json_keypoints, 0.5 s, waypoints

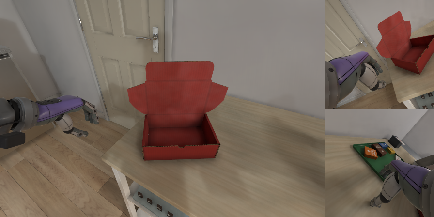R 539 -610 778, 0 -2 -100, -1 -100 2, 79, tips 15 0 124, 21 95 125, 4 93 125, -13 93 122. L 470 260 913, 28 -15 -95, -91 27 -31, 26, tips 15 -26 125, 21 -67 125, 4 -67 125, -12 -68 121. Base. Camera 205 12 1197, 80 11 -60, 13 -99 0
{"right": {"points": [538.4, -607.1, 898.2, 539.4, -560.6, 777.0, 538.1, -659.7, 779.5], "thumb": [14.6, 0.0, 124.2], "index": [21.2, 95.2, 125.2], "middle": [3.9, 93.1, 124.9], "ring": [-12.6, 93.4, 121.6]}, "left": {"points": [436.9, 278.4, 1027.3, 448.9, 266.5, 906.3, 491.3, 254.2, 920.6], "thumb": [15.3, -25.9, 124.6], "index": [20.8, -67.3, 125.4], "middle": [4.4, -67.3, 125.1], "ring": [-12.5, -68.0, 121.5]}, "base": [0.0, 0.0, 0.000]}

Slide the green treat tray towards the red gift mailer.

{"right": {"points": [544.1, -533.9, 898.4, 537.8, -488.1, 777.4, 552.2, -584.4, 779.4], "index": [21.1, 91.0, 125.1], "middle": [3.9, 93.3, 124.9], "ring": [-12.6, 93.6, 121.6]}, "left": {"points": [436.8, 278.4, 1027.5, 448.9, 266.6, 906.5, 491.3, 254.3, 920.8], "thumb": [15.9, -25.4, 124.1], "index": [20.7, -67.4, 125.3], "middle": [4.4, -67.2, 125.2]}}
